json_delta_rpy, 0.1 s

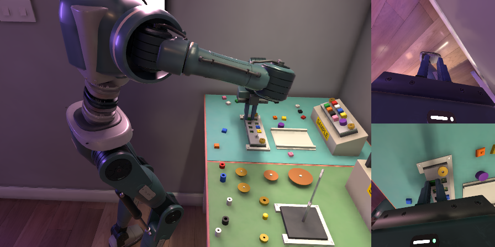R 473 -184 837, 0 0 -100, 81 -58 0, 14. L -7 319 404, -2 -1 -100, 100 1 -2, 21. Base. Camera -250 -831 1454, 45 68 -57, 84 -54 1

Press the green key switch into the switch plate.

{"right": {"position": {"x": -0.4, "y": -0.4, "z": -5.6}, "grip": 0.06}}
